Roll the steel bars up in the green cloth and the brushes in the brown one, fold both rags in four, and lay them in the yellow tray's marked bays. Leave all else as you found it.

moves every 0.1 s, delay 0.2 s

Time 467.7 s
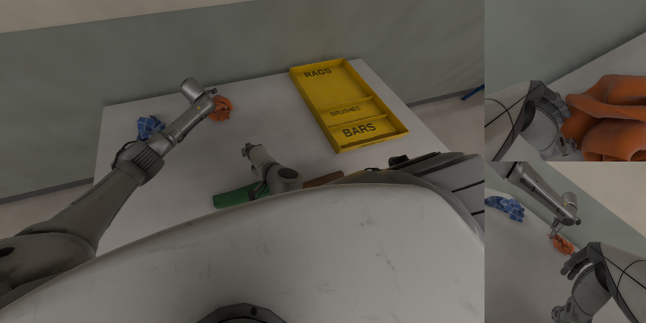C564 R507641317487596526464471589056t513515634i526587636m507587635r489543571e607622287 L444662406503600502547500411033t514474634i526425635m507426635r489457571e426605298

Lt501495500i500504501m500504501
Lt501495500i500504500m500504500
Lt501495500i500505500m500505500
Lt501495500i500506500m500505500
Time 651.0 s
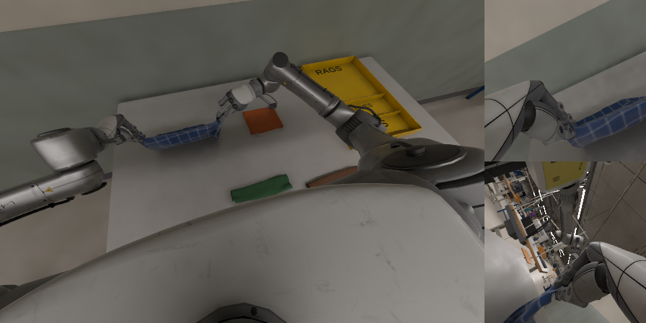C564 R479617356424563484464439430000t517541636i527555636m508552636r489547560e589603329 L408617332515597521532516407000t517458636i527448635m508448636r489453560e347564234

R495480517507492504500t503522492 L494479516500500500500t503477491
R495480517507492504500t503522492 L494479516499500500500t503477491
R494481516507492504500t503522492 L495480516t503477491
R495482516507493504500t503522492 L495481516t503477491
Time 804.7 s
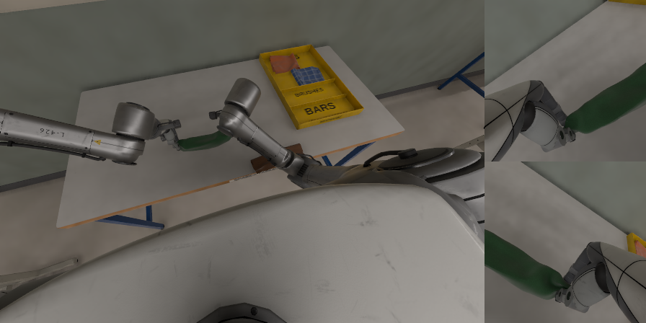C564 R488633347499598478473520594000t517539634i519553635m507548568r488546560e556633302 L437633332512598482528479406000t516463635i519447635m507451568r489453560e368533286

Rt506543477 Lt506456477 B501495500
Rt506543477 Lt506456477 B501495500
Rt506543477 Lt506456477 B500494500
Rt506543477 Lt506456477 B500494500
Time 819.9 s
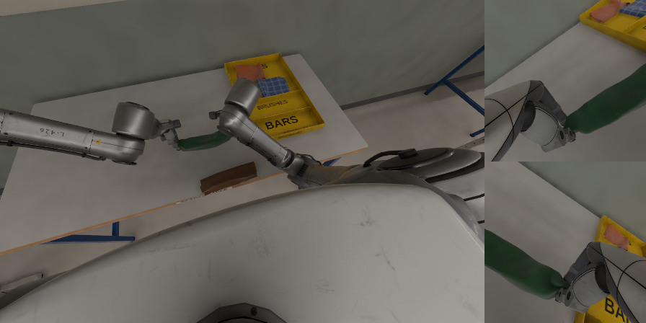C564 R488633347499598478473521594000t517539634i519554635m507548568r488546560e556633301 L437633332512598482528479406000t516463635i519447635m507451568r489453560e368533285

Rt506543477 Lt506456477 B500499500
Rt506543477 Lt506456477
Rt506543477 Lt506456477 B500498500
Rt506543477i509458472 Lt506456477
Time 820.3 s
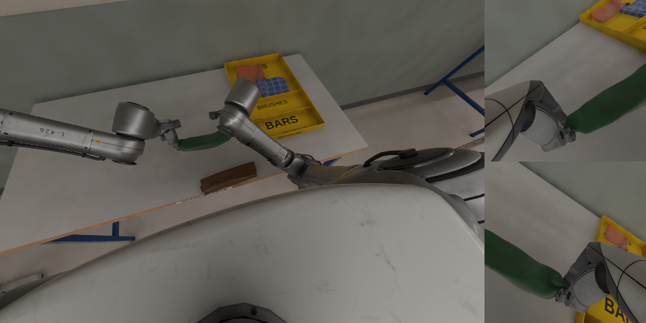C564 R489633347499598478473521594000t517539634i519554635m507548568r488546560e556633301 L437633332513598482528479406000t516463635i519447635m507451568r489453560e368533286

Rt506543477 Lt506456477 B501498500
Rt506543477 Lt506456477 B501498500
Rt506543477i509458471 Lt506456477 B500497500
Rt506543476 Lt506456477 B500497500
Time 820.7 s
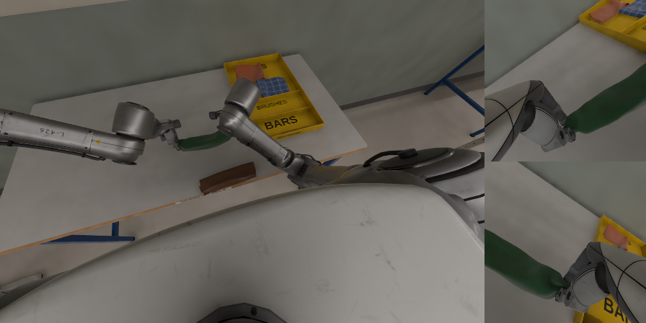C564 R488633347499598478473520594000t517539634i519554635m507548568r488546560e556633302 L437633332513598482528479406000t516463635i519447635m507451568r489453560e368533286

Rt506543476 Lt506456477 B500496500
Rt506543477 Lt506456477 B501496500
Rt506543477 Lt506456477 B501496500
Rt506543477 Lt506456477 B500496500
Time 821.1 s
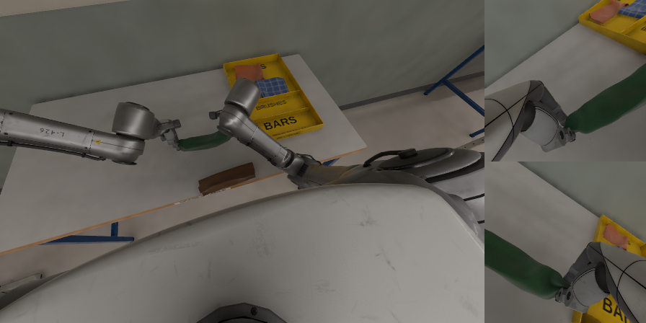C564 R488633347499598478473521594000t517539634i519554635m507548568r488546560e556633302 L437633332513598482528479406000t516463635i519447635m507451568r489453560e368533286

Rt506543477 Lt506456477 B500495500
Rt506543477 Lt506456477 B500495500
Rt506543477 Lt506456477 B501495500
Rt506543477 Lt506456477 B501495500
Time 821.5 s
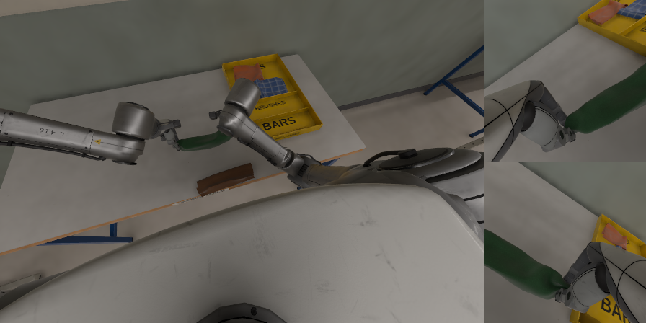C564 R489633347499598478473521594000t517539634i519554635m507548568r488546560e557633301 L437633332513598482528479406000t516463635i519447635m507451568r489453560e368533286

Rt506543477 Lt506456477 B501494500
Rt506543477 Lt506456477 B500494500
Rt506543477 Lt506456477 B500494500
Rt506543477 Lt506456477 B500495500
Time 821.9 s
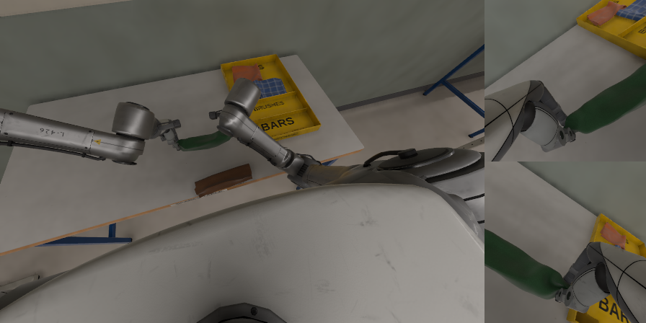C564 R489633347499598478473521594000t517539634i519554635m507548568r488546560e557633301 L437633332513598482528479406000t516463635i519447635m507451568r489453560e368533285

Rt506543477 Lt506456477i509541472 B501495500
Rt506543477 Lt506456477 B501494500
Rt506543477 Lt506456477 B501494500
Rt506543477 Lt506456477 B500495500
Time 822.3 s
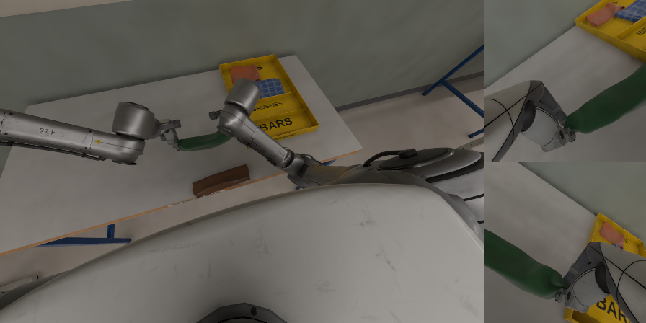C564 R488633347499598478473520594000t517539634i519554635m507548568r488546560e556633302 L437633332513598482528479406000t516463635i519447635m507451568r489453560e368533286

Rt506543477 Lt506456477 B500495500
Rt506543477 Lt506456477 B500494500
Rt506543477 Lt506456477 B501495500
Rt506543477 Lt506456477 B501495500
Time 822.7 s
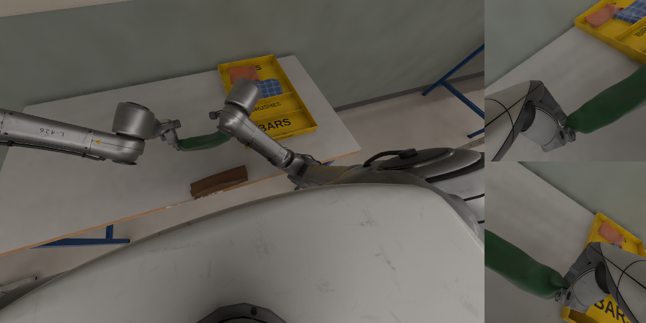C564 R488633347499598478473521594000t517539634i519554635m507548568r488546560e556633301 L437633332513598482528479406000t516463635i519447635m507451568r489453560e368533286

Rt506543477 Lt506456477 B501495500
Rt506543477 Lt506456477 B500495500
Rt506543477 Lt506456477 B500496500
Rt506543477 Lt506456477 B500496500
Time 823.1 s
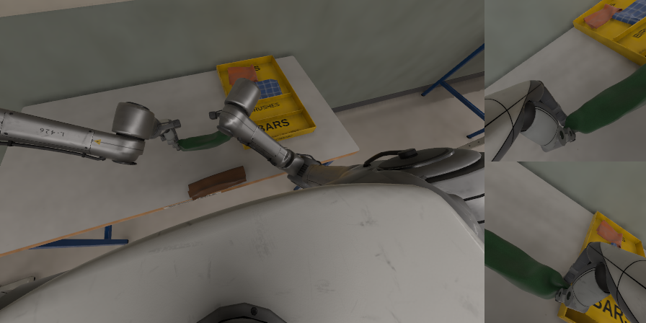C564 R488633347499598478473521594000t517539634i519554635m507548568r488546560e556633301 L437633332513598482528479406000t516463635i519447635m507451568r489453560e368533285

Rt506543477 Lt506456477 B500497500
Rt506543477 Lt506456477 B500497500
Rt506543477 Lt506456477 B501497500
Rt506543477 Lt506456477 B501497500
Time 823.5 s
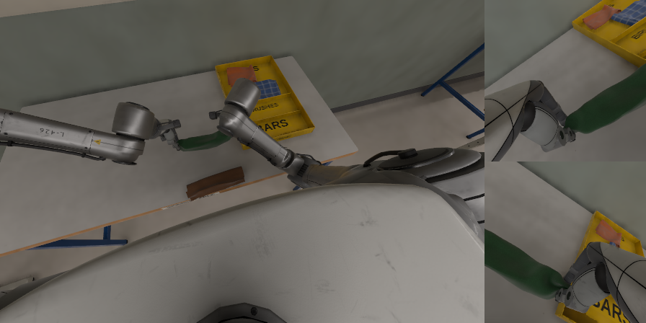C564 R488633347499598478473521594000t517539634i519554635m507548568r488546560e556633301 L437633332512598482528479406000t516463635i519447635m507451568r489453560e368533286

Rt506543477 Lt506456477
Rt506543477 Lt506456477 B500498500
Rt506543477 Lt506456477
Rt506543477 Lt506456477
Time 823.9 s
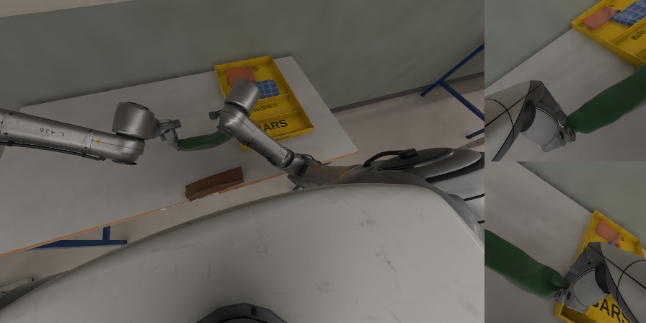C564 R488633347499598478473521594000t517539634i519554635m507548568r488546560e556633301 L437633332512598482528479406000t516463635i519447635m507451568r489453560e368533285

Rt506543477 Lt506456477
Rt506543477 Lt506456477
Rt506543477 Lt506456477 B500499500
Rt506543477 Lt506456477
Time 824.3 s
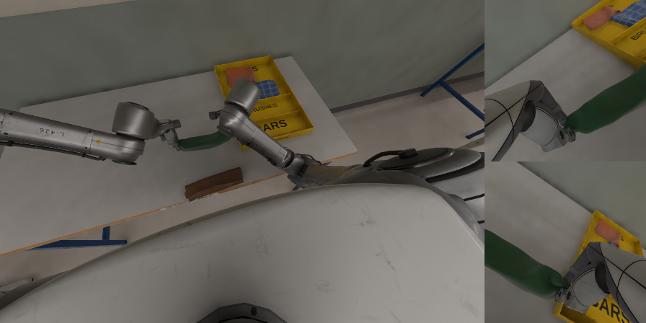C564 R488633347499598478473521594000t517539634i519554635m507548568r488546560e556633301 L437633332513598482528479406000t516463635i519447635m507451568r489453560e368533285

Rt506543477 Lt506456477 B500499500
Rt506543477 Lt506456477 B500499500
Rt506543477 Lt506456477 B500498500
Rt506543477 Lt506456477 B500497500
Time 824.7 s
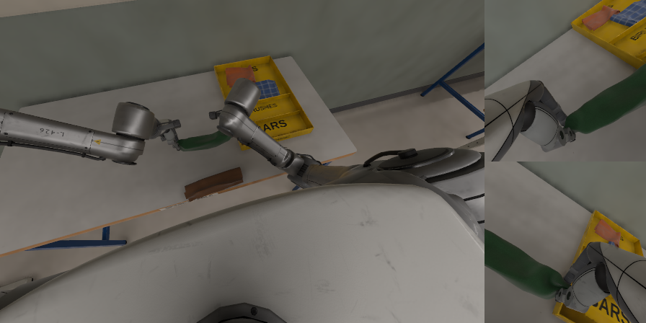C564 R488633347499598478473521594000t517539634i519554635m507548568r488546560e556633301 L437633332513598482528479406000t516463635i519447635m507451568r489453560e368533285

Rt506543477 Lt506456477 B500497500
Rt506543477 Lt506456477 B500497500
Rt506543477 Lt506456477 B501497500
Rt506543477 Lt506456477 B501496500
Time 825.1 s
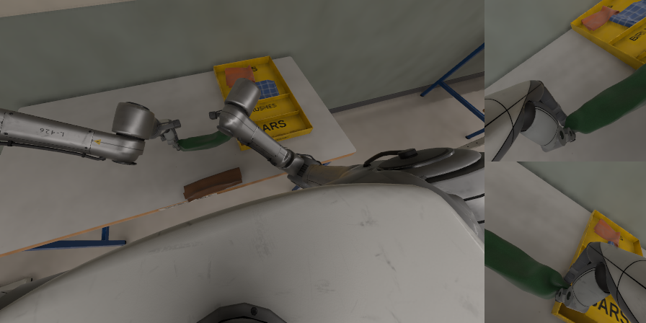C564 R488633347499598478473521594000t517539634i519554635m507548568r488546560e556633301 L437633332512598482528479406000t516463635i519447635m507451568r489453560e368533285

Rt506543477 Lt506456477 B500496500
Rt506543477 Lt506456477 B500496500
Rt506543477 Lt506456477 B501496500
Rt506543477 Lt506456477 B501495500
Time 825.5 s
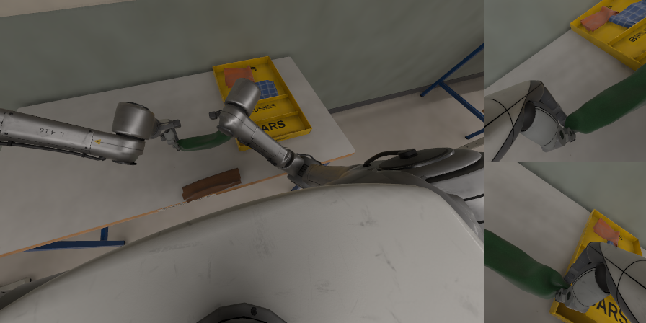C564 R488633347499598478473521594000t517539634i519554635m507548568r488546560e556633301 L437633332513598482528479406000t516463635i519447635m507451568r489453560e368533285

Rt506543477 Lt506456477 B500495500
Rt506543477 Lt506456477 B500495500
Rt506543477 Lt506456477 B500495500
Rt506543477 Lt506456477 B501494500
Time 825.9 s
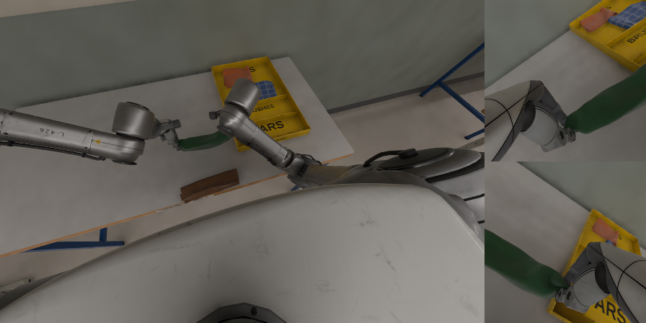C564 R488633347499598478473521594000t517539635i519554635m507548568r488546560e556633301 L437633332513598482528479406000t516463635i519447635m507451568r489453560e368533285

Rt506543477 Lt506456477 B501494500
Rt506543477 Lt506456477 B501495500
Rt506543477 Lt506456477 B500495500
Rt506543477 Lt506456477 B500494500
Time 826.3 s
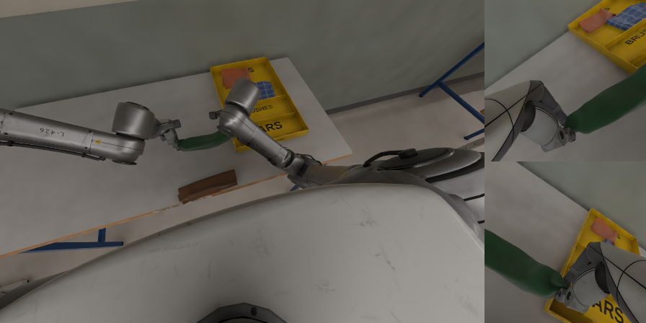C564 R488633347499598478473521594000t517539635i519554635m507548568r488546560e556633301 L437633332512598482528479406000t516463635i519447635m507451568r489453560e368533285

Rt506543477 Lt506456477 B500494500
Rt506543477 Lt506456477 B501494500
Rt506543477 Lt506456477 B501495500
Rt506543477 Lt506456477 B501495500
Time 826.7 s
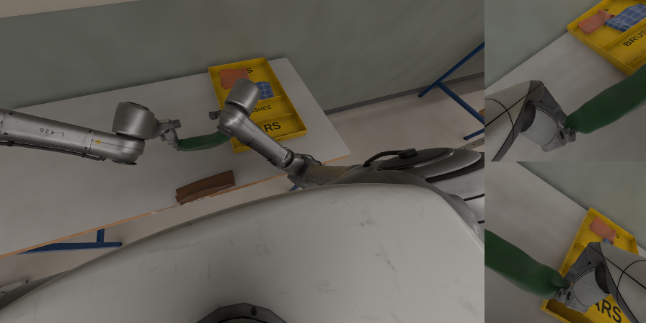C564 R488633347499598478473520594000t517539635i519554635m507548568r488546560e556633302 L437633332512598482528479406000t516463635i519447635m507451568r489453560e368533286

Rt506543477 Lt506456477 B500495500
Rt506543477 Lt506456477 B500495500
Rt506543477 Lt506456477 B500495500
Rt506543477 Lt506456477 B501495500
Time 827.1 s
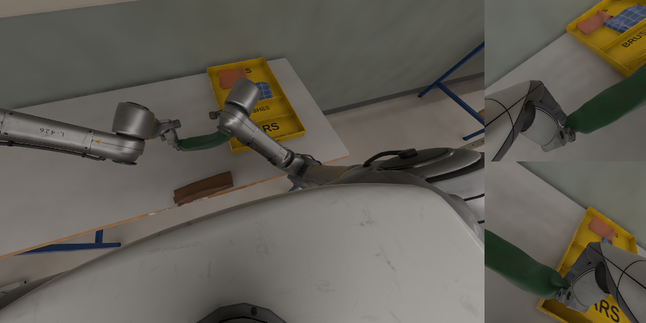C564 R488633347499598478473521594000t517539635i519554635m507548568r488546560e556633301 L437633332513598482528479406000t516463635i519447635m507451568r489453560e368533285

Rt506543477 Lt506456477 B501495500
Rt506543477 Lt506456477 B501496500
Rt506543477 Lt506456477 B500496500
Rt506543477 Lt506456477i509541472 B500497500
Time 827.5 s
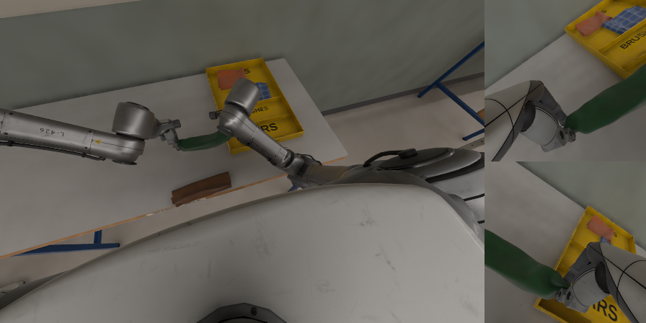C564 R488633347499598478473521594000t517539635i519554635m507548568r488546560e556633301 L437633332512598482528479406000t516463635i519447635m507451568r489453560e368533285

Rt506543477 Lt506456477 B500497500
Rt506543477 Lt506456477 B500497500
Rt506543477 Lt506456477 B500497500
Rt506543477 Lt506456477 B500498500
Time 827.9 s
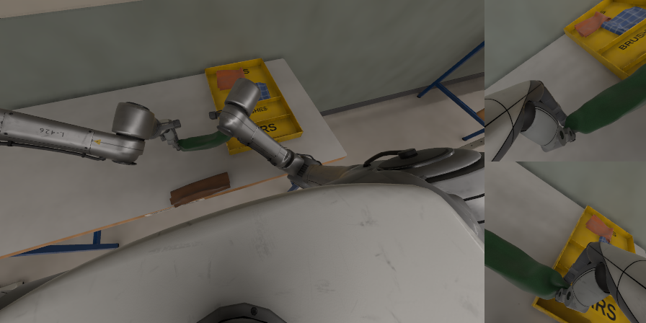C564 R488633347499598478473521594000t517539635i519553635m507548568r488546560e556633301 L437633332513598482528479406000t516463635i519447635m507451568r489453560e368533286

Rt506543477 Lt506456477 B501498500
Rt506543477 Lt506456477
Rt506543477 Lt506456477
Rt506543477 Lt506456477
